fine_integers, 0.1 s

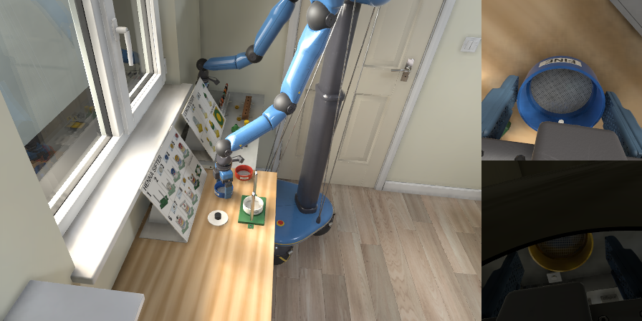R 496 -407 75, 0 0 -100, -26 -97 0, 94. L 459 357 25, 0 0 -100, 26 -97 0, 94. Base. Camera 597 1503 1076, -14 -78 -61, -99 15 4
49649,-40664,7498,31122,-4151,-20,9400,45916,35719,2511,-31117,-4071,-32,9400,0,0,0

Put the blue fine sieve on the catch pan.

49639,-40667,7499,31123,-4152,-21,9400,45920,35737,2569,-31125,-4003,-28,7200,5,-5,3
